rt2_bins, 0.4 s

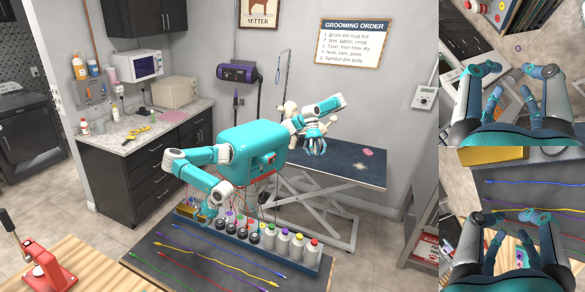R 283 -548 1093, -43 -21 -88, 85 -43 -31, 32, tips 0 -23 123, 23 0 123, 0 23 123, -23 0 123. L 392 60 1261, 49 -26 -83, -85 -34 -39, 44, tips 0 28 123, 29 0 123, 0 -29 123, -28 0 124. Base. Camera 1014 -973 1923, -71 51 -48, 59 81 -1

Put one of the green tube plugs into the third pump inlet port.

0 127 128 128 128 128 128 190 128 128 128 128 128 128 128 128 128 128 128 128 127 128 128 128 128 128 166 128 128 128 128 128 128 128 128 128 128 128 128 129 128 126
